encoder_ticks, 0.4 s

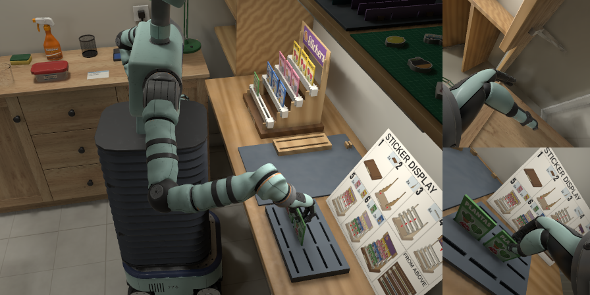R joints 1 60 29 97 97 -87 9, 425 -547 954, 7 1 -100, 99 14 7, 1, tips 13 33 104, 17 47 106, 4 47 106. L joints -45 51 -49 112 -57 -99 169, 65 375 729, 47 33 -82, -67 -47 -57, 81, tips 13 10 103, 18 -89 104, 3 -90 105. Torso joints 252. Base. Camera 172 -1349 1844, 4 79 -62, 100 -5 -1
2056,2729,2383,3148,3152,1056,2155,1,13,33,104,17,47,106,4,47,106,1534,2628,1496,3319,1403,917,3968,81,13,10,103,18,-89,104,3,-90,105,252,0,0,2048

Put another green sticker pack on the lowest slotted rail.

2056,2786,2399,3155,3204,1031,2198,0,12,37,103,18,44,105,4,43,105,1534,2628,1496,3318,1403,917,3968,81,13,10,103,18,-89,104,3,-90,105,252,0,0,2048
